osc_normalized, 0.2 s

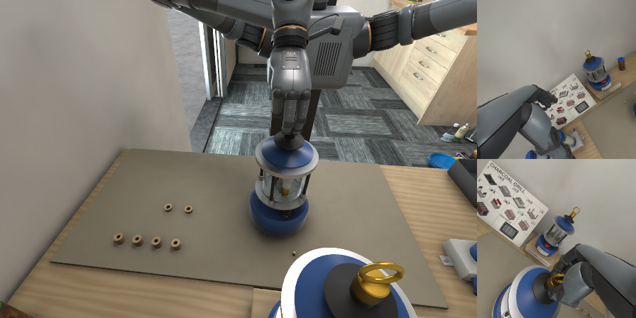R 548 -107 304, 0 0 -100, 100 -3 0, 15, tips 14 31 123, 25 63 125, 6 61 124, -13 42 57. L 540 198 501, -1 0 -100, -100 0 1, 96, tips 17 13 122, 29 -106 123, 6 -107 125, -18 -107 121. Base. Camera 952 -176 562, -75 -7 -66, -8 100 -2

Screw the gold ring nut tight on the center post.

[0.003, 0.001, 0.000, -0.002, -0.016, -0.558, 0.99, 0.008, 0.003, -0.002, 0.000, 0.000, 0.000, 0.000, 0.000, 0.000, 0.000, 0.000, 0.000, 0.000, 0.000, 0.000, 0.000, 0.000, 0.000, -1.00, 0.000, 0.000, 0.000, 0.000, 0.000, 0.000, 0.000, 0.000, 0.000, 0.000, 0.000, 0.000, 0.000, 0.000, 0.000]
